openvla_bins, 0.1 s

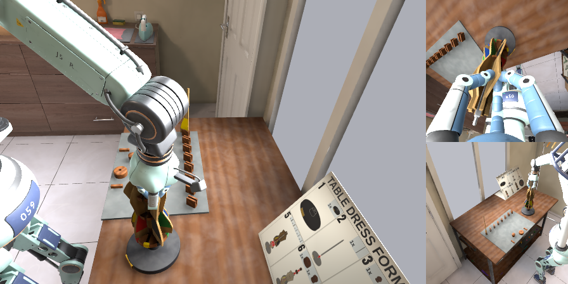R -127 114 562, -18 64 75, -79 36 -49, 4, tips 0 -13 147, 7 6 145, -7 6 146. Base. Camera 717, 7 -79 -61

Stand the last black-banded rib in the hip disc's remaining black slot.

128 128 128 128 128 128 25 128 125 128 131 129 128 126 129 128 128 128 128
